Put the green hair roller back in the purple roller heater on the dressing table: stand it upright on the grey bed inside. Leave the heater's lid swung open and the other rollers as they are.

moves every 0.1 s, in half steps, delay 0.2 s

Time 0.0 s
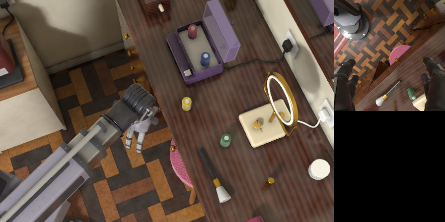C570 R474889372500600500540500592126t518426647i518574647m482574647r482426647e457827354

hold
R508500502499496497500t500506500i500494500m500494500r500506500
R520500500497490492500t500512500i500489500m500489500r500511500
R535498501495484487500t500511500i500489500m500489500r500511500
R547498502493480481500t500509499i500490499m500490499r500510499
R556496504494476480500t500506500i500496500m500496500r500504500
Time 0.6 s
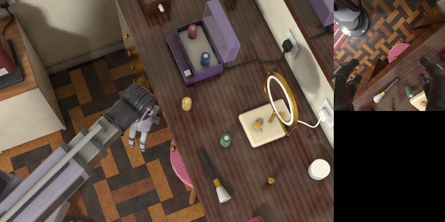C570 R476889372504600499535500594114t518435647i518565647m482565647r482435647e457827355

R556494502495474478500t500505500i500496500m500496500r500504500
R556492502496474476500t500498501i500493501m500493501r500507501
R555490501496474476500t500510502i500474500m500474500r500526500
R556488502497476477500t500501500i500499500m500499500r500501500
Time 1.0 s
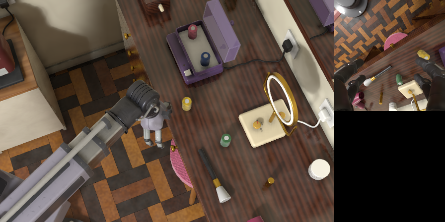C570 R487888373517599497521500598100t518443647i518559647m482559647r482441647e460827356

R556484502499476478500t500509500i500492500m500492500r500508500
R555482501500474476500t500496498i500512499m500512499r500488499
R555482499502474477500t500497499
R555482499502476477500i500509499m500509499r500491499
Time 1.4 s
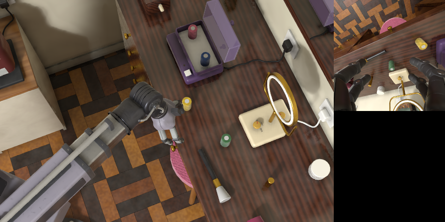C570 R501885373535594500500500600082t518449648i518547648m482547648r482453648e462827356

R557480500502476477500
R557476500505474476500
R557474500506474477500
R555472499506474478500
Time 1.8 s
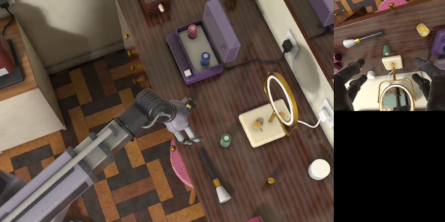C570 R512881373548588508484500599095t518445647i518555647m482555647r482445647e464827351

R557472500507476479500
R555470499510476478500
R555470499510476478500
R552470497509478480500
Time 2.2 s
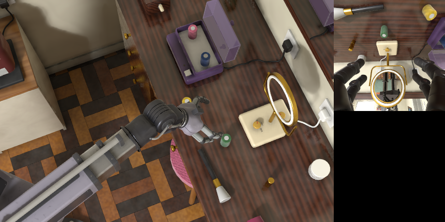C570 R526874374559577524463500593095t518444647i518556647m482556647r482444647e469827344

R544474500508480484500
R531480499506486487500
R522486499506490492500
R513492500504494495500
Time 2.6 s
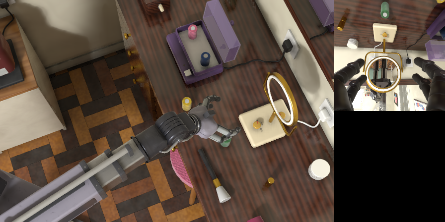C570 R536868374564567538449500586095t518444647i518556647m482556647r482444647e476827337

hold
hold
hold
R500504500
R500512500e498512499
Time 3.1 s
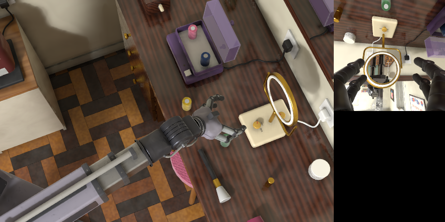C570 R539867374564565541446500584095t518444647i518556647m482556647r482444647e478827335

R500522500e498524499
R500534500e500534500
R500544500e500542500
R500554500e504544502
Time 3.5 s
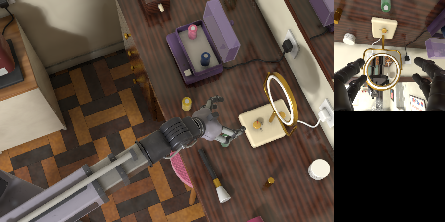C570 R539870374564565541446500584095t518444647i518556647m482556647r482444647e478829335

R500560500e505546504
R500556500e503544503
R500552500e502546501
R500552500e500546500
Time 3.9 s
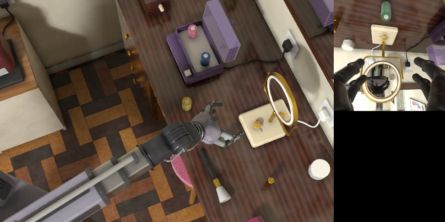C570 R539881374563566541446500584095t518444647i518556647m482556647r482444647e479839335

R500552500e500546500
R500552500e500546500
R500552500e502544501
R500552500e500544500
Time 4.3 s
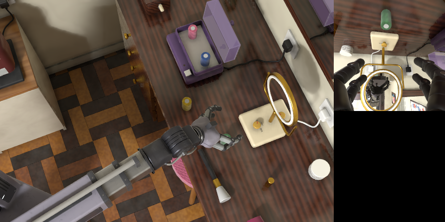C570 R539891374563566541446500584095t518444647i518556647m482556647r482444647e479849335

R500552500e500544500
R500552500e500544500
R500550500e500544500
R500550500e500546500
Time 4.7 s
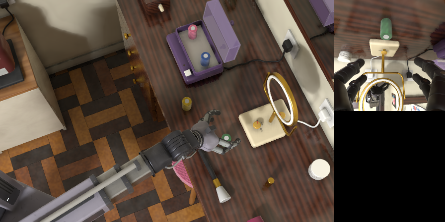C570 R539901374563566541446500584095t518444647i518556647m482556647r482444647e479859335

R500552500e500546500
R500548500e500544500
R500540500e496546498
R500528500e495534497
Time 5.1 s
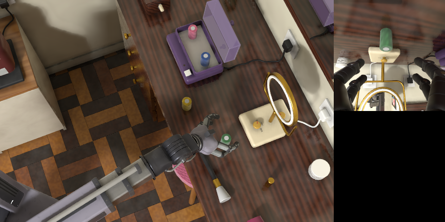C570 R539911374563566541446500584095t518444647i518556647m482556647r482444647e479869335

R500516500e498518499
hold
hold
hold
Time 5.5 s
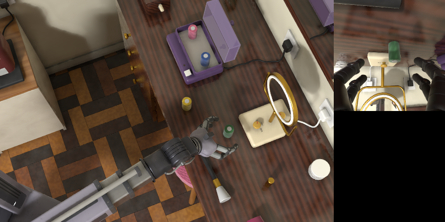C570 R539916374564565541446500584095t518444647i518556647m482556647r482444647e478876335

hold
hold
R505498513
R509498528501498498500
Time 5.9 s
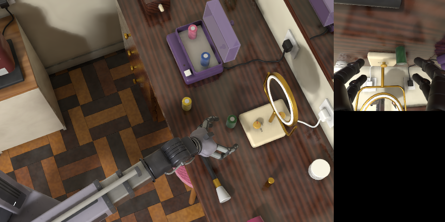C570 R539916374564565541446500584095t518444647i518556647m482556647r482444647e478876335

R515496544501496498500
R518496552501494498500
R519496550501494498500
R515498540
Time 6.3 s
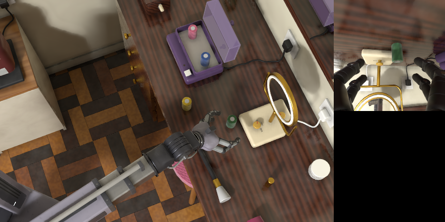C570 R541915381564564543444500583095t518444647i518556647m482556647r482444647e480876339

R509498528500498500500
R507498519500498500500
R504498511
hold
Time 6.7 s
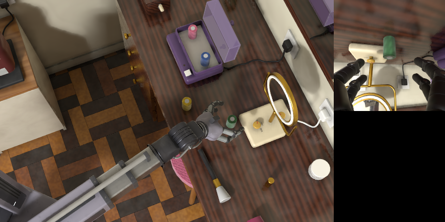C570 R544915388564563544442500582095t518444647i518556647m482556647r482444647e484876346

hold
hold
R506510505497498505500t500508500i500494500m500494500r500506500
R513520510492498512500t500514500i500489500m500489500r500511500
R517526515491500516500i500488500m500488500r500512500
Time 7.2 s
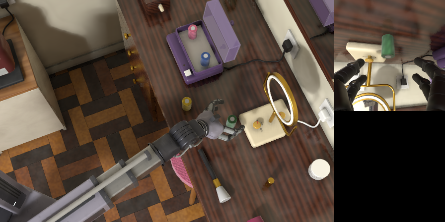C570 R544915389563563545442500581095t518444647i518556647m482556647r482444647e485876347

R517526515489500515500t500506500i500488500m500488500r500512500
R517526515489500515500t500502500i500488500m500488500r500512500
R515522511490500513500t500502500i500488500m500488500r500512500
R512516508493500510500t500505500i500488500m500488500r500512500
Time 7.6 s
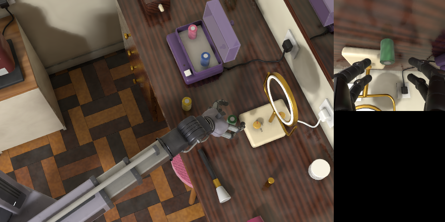C570 R547920392557571541441500581070t518458647i518543647m482543647r482457647e492876352

R508510506495500506500t500509500i500488500m500488500r500512500
R505506504t500512500i500488500m500488500r500512500
R501502503499500502500t500512500i500488500m500488500r500512500
Rt500512500i500495500m500495500r500505500
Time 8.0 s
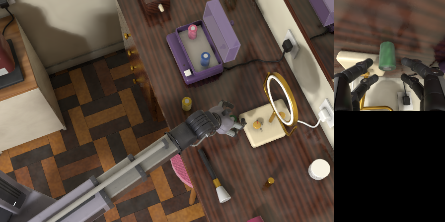C570 R550924394551577537442500581050t518463647i518529647m482529647r482471647e498876356

Rt500512500i500495500m500495500r500505500
Rt500504499i500492498m500493498r500507498
Rt500508496i500481492m500484494r500516494
Rt500513494i500471487m500478490r500522490
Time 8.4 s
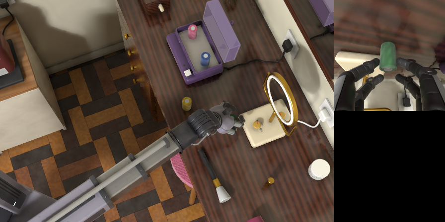C570 R550924394551578537442500581029t518476647i518522647m482519647r482481647e498876357

Rt500516494i500475489
Rt500520493i500475490m500488494r500512494
R500490500m500488495r500512495e501490498
R500476500e501476498
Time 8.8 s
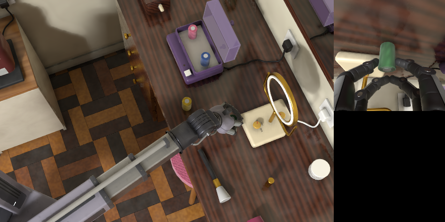C570 R550924394551578537442500581027t518475647i518517646m482506642r482494642e498876357

R501460498e499462497
R500448500e497456497
R500440500e494454495
R500442500e495454496
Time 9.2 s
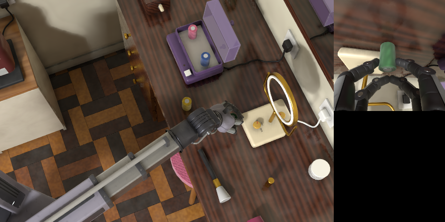C570 R550920394551578537441500581027t518475647i518518646m482506642r482494642e498872357

R500446500e499456497
R500448500e500454500
R500452500e502454501
R500464500e505458504
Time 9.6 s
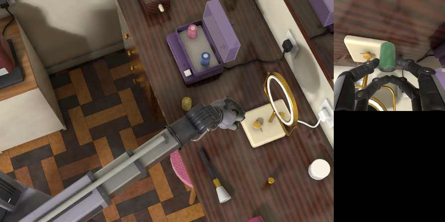C570 R550909394552577538441500581027t518475647i518518646m482506642r482494642e498861356

R500482500
hold
hold
hold
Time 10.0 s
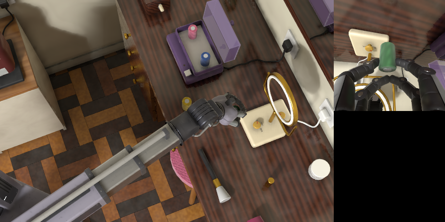C570 R550901394551578537442500581027t518475647i518518646m482506642r482494642e498853357

hold
R484498517500502500500
R465500537500506500500
R448500560500510500500
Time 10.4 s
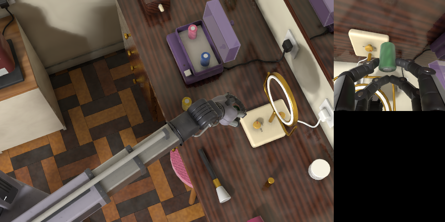C570 R550902394551578537442500581027t518475647i518518646m482506642r482494642e498854357

R438500573500512500500
R432500581500512500500
R432500581500512500500
R434500582500514500500
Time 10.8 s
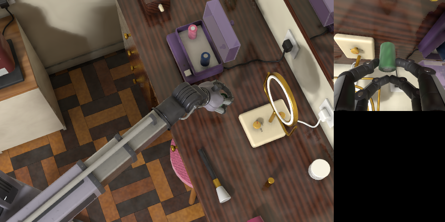C570 R540901405553578534447500585027t518475647i518518646m482506642r482494642e489854368

R437500583500514500500
R439500584499512502500
R440500587499512502500
R444500589500512500500
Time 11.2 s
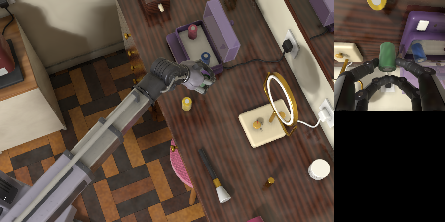C570 R525901424557578527456500590027t518475647i518518646m482506642r482494642e476854386

R450500589502512501500
R461502594502514501500
R475502598500514500500
R498502581500510500500
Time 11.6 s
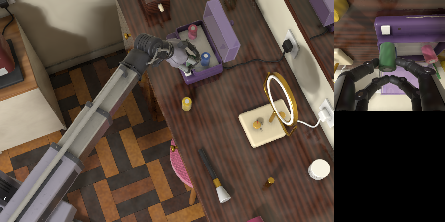C570 R513901443558578522465500594027t518475647i518518646m482506642r482494642e465853406

R519500559500506500500
R529498538
R528500521500502500500
R516500508
